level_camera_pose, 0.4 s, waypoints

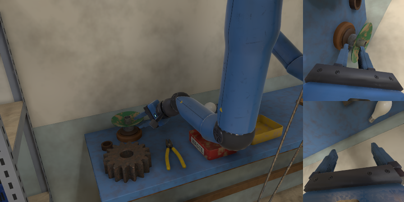R 411 385 1193, -15 91 39, -99 -11 -11, 94. L -80 510 966, -73 53 43, -46 -85 27, 30. Base. Camera 595, -3 40 92, 100 7 0
R603596548485591539401489489094 L480627492427553543454415527030 B500500500

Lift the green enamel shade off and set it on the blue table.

L480627492427553543454415527000
